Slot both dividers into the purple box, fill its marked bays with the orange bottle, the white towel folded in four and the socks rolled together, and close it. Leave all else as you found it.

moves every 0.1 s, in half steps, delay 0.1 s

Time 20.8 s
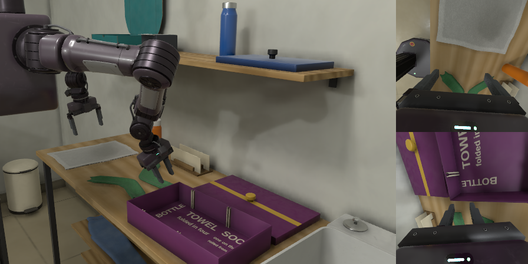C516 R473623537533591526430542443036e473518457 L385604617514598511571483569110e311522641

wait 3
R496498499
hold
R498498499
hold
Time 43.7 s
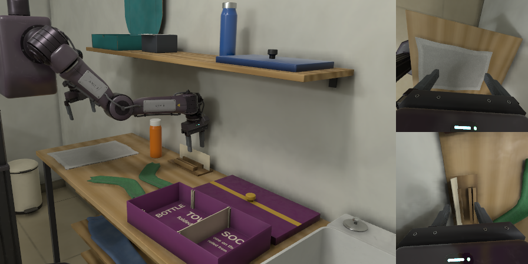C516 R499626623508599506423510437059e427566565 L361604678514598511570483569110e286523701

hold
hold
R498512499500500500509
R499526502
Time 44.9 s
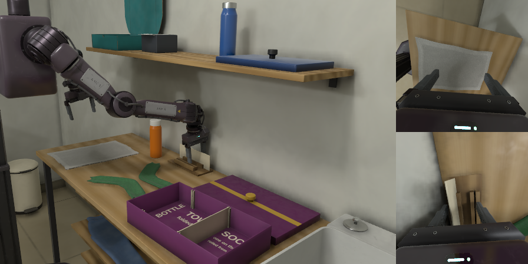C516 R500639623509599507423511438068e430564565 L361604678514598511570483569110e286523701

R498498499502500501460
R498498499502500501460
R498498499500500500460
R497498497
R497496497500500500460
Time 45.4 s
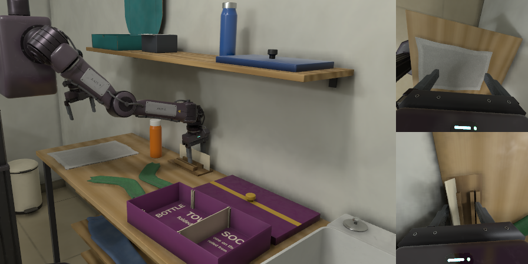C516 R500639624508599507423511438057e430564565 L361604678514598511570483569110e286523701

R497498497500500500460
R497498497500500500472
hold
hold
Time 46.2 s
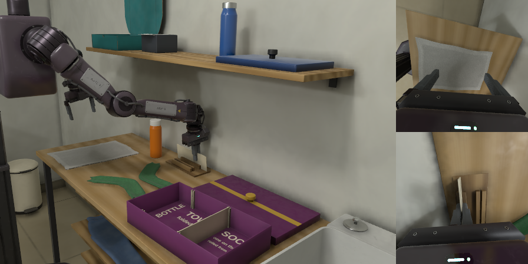C516 R500639623508599506422510438003e430564565 L360604678514598511570483569110e286523701

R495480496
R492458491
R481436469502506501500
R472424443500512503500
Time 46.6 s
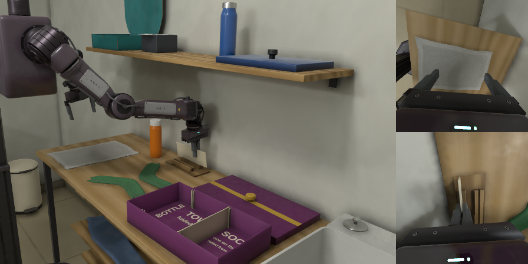C516 R499633622508599507422511438004e429566564 L361604678514598511570483569110e286523701

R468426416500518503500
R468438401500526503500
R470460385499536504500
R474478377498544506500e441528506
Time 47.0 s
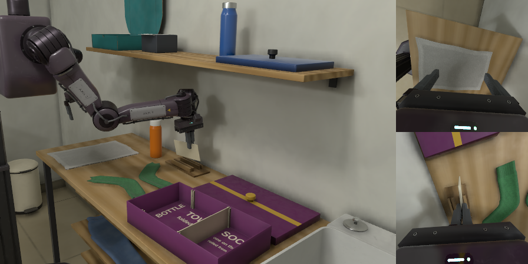C516 R492618604509599506413511452002e416575565 L360604678514598511570483569110e286523701

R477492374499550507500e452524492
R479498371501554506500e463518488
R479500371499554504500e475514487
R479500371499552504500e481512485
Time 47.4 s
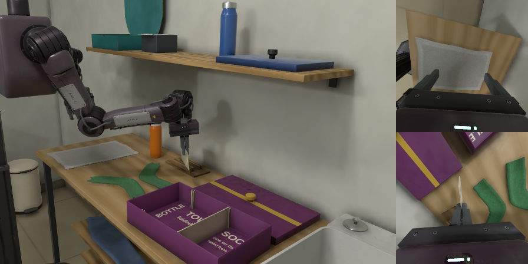C516 R488616576507600503401507488002e404580565 L361604678514598511570483569110e286522702

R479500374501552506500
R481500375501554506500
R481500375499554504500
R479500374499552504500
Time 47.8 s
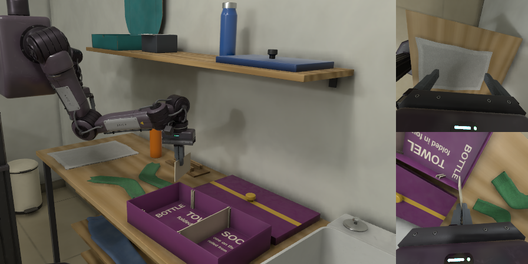C516 R484616548504600501404503528002e401583562 L361604678514598511570483569110e286523702

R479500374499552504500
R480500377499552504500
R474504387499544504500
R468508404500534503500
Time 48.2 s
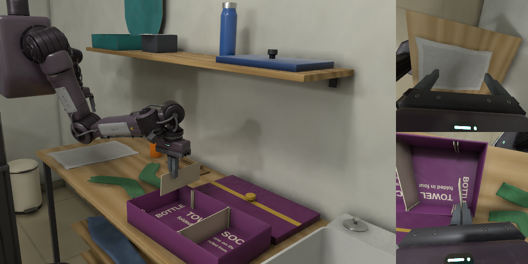C516 R479617522501600501422500563003e402584555 L361604678514598511570483569110e286523702

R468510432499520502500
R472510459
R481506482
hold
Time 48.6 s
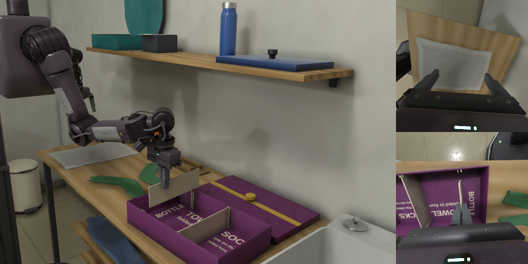C516 R473619508501600501431500572002e401585551 L361604678514598511570483569110e286523702

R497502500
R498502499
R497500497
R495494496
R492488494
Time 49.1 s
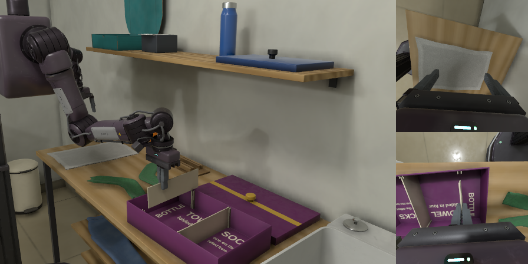C516 R473619508500600501431500572002e401585551 L361604678514598511570483569110e286523702

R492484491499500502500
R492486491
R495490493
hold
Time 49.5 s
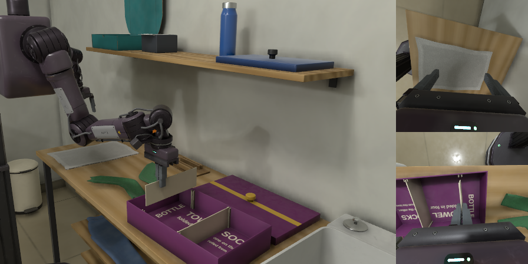C516 R471616507499600500431499572002e401585551 L361604678514598511570483569110e286523702

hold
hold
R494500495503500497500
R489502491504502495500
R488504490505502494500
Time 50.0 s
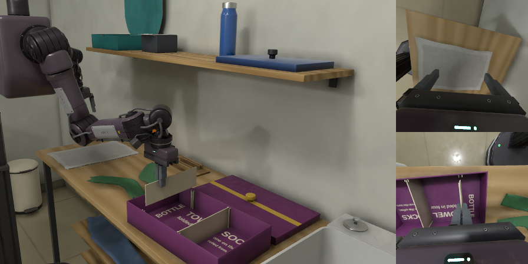C516 R471616506500600501431499572002e402584552 L361604678514598511570483569110e286523702

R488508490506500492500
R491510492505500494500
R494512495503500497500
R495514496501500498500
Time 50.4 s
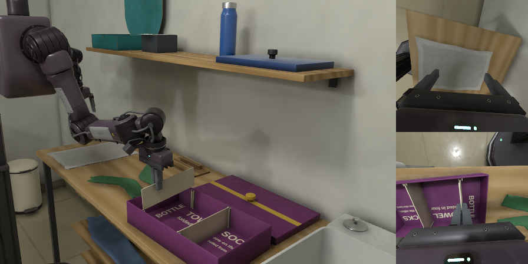C516 R469618504505600505431500573002e401584554 L361604678514598511570483569110e286523702

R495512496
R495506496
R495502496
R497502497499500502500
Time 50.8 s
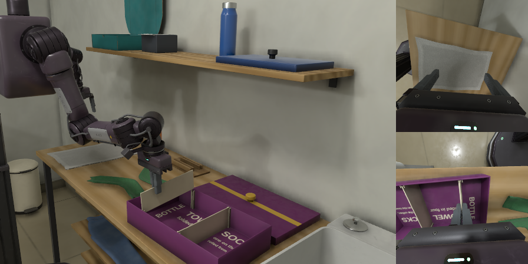C516 R468620504505600505431500573002e400585554 L361604678514598511570483569110e286523702

R498504499497500503500
R500506500496500505500
R500506500496500505500
R500510500495500503500
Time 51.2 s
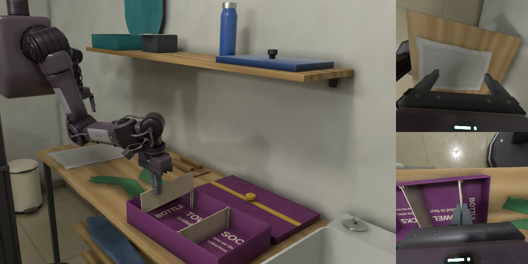C516 R468621504503600504431500573002e399585552 L361604678514598511570483569110e286523702

R502514501495500503500
R502524501
R500534500499500502500
R498540499
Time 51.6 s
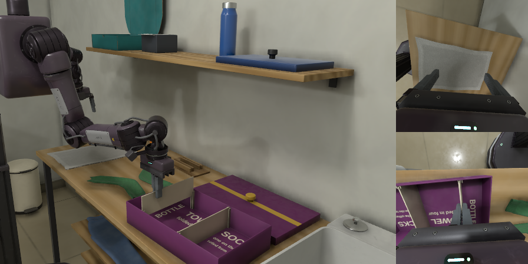C516 R469625504500600500431500572002e397586549 L361604678514598511570483569110e286523702

R498540499
R500536500
R498528499
R498518499
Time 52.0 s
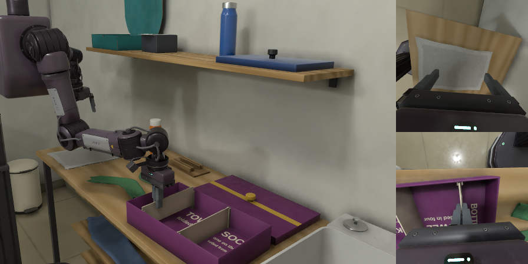C516 R469634504500600500431500572002e393587545 L361604678514598511570483569110e286523702

R498510499
R498508499
hold
hold
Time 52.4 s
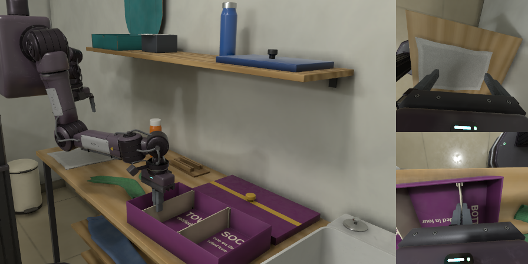C516 R469636504500600499431500572002e392587543 L360604678514598511570483569110e286523702

R500500497500500500500
hold
hold
hold
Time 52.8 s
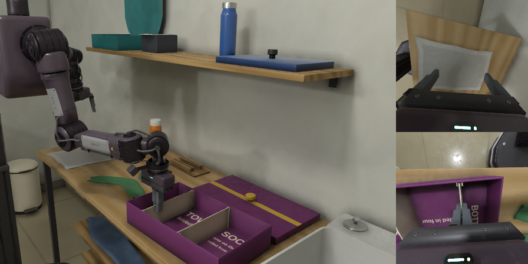C516 R469636504500600499431500572002e392587543 L361604678514598511570483569110e286523702

R498500499
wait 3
R498500499500500500540
R498502499500500500540
R498504499501500498540
R497506500501500498540
R498504499500500500540
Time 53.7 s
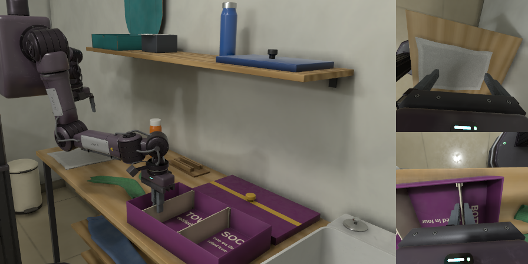C516 R469637504500600500431500572017e392587543 L361604678514598511570483569110e286523702

R498500499500500500540
R498498499500500500540
R500498500500500500540
R500498500500500500534
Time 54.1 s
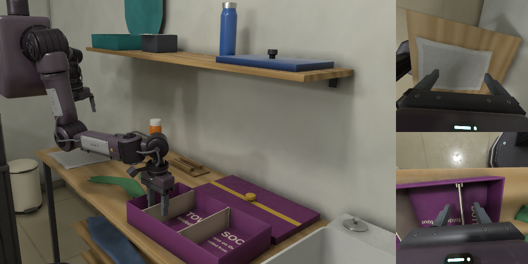C516 R469637504500600500431500572063e392587543 L361604678514598511570483569110e286523702

hold
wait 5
R498498499
hold
R499486502501500498500
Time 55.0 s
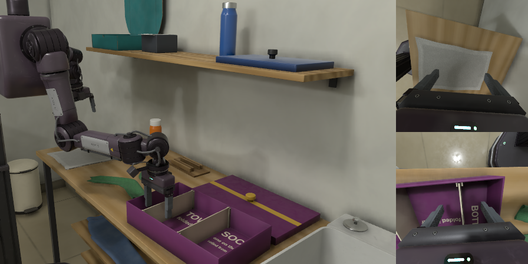C516 R469637504500600500431500572090e392587543 L361604678514598511570483569110e286523702

R498468506
R504452527500504490500
R512442554502510478500
R517448584503512468500
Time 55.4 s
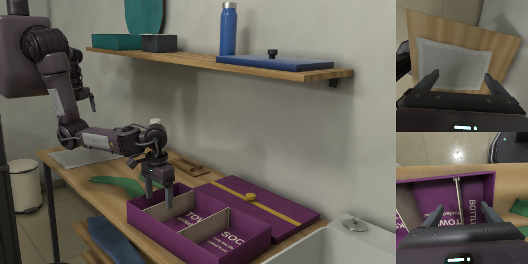C516 R470629508505600500433504574090e392587548 L361604678514598511570483569110e286523702

R523464604502514460500
R524478613503512456500
R521484613504506457500
R515486616506500461500
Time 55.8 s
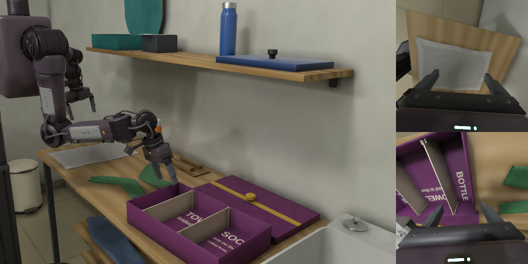C516 R475622531535594500443521580090e376588553 L361604678514598511570483569110e286523702

R509488621511494465500
R499492627515490469500
R492492629516486471500
R484492627518480476500
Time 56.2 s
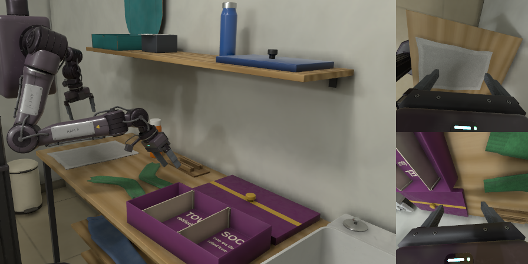C516 R477619558557582509447529579090e362584525 L361604678514598511570482569110e286523702

R478492624521478478500
R471490626524476481500
R465488624528474482500e485502519
R459488622531474484500
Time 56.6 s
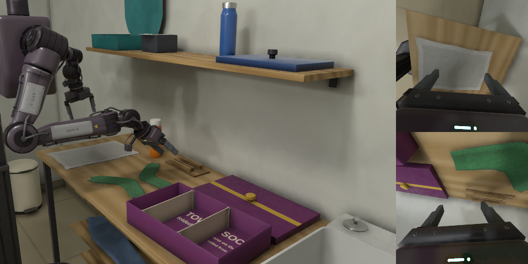C516 R472616587566568531438525574090e362582517 L361604678514598511570483569110e286523702

R455486621534474484500
R450484620537474484500
R446484616541474485500
R441480612541474485500
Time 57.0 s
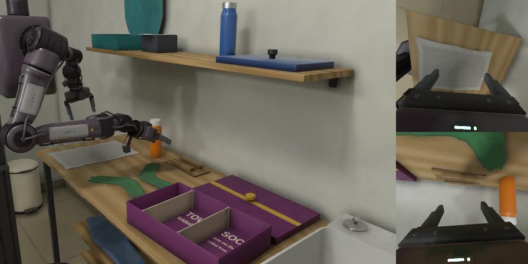C516 R462613614564548560427515567090e358582522 L360604678514598511570483569110e286523702

R438478610544476484500
R439478605544480484500
R444480594541482485500
R453482576534486487500
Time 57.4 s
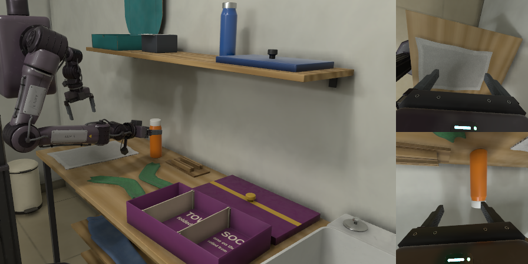C516 R449609638556518581418504557090e358583527 L360604678514598511570483569110e286523702

R468484551526492490500
R480490528516494493500
R490496510
hold
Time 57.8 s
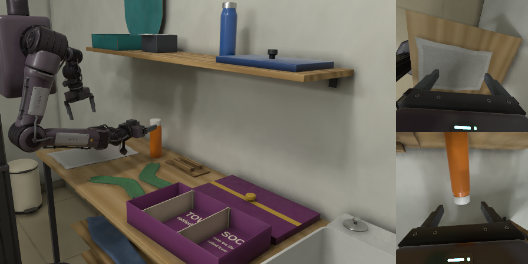C516 R442606649552500586414500552090e360585532 L360604678514598511570483569110e286523702

hold
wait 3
R504500495
hold
hold
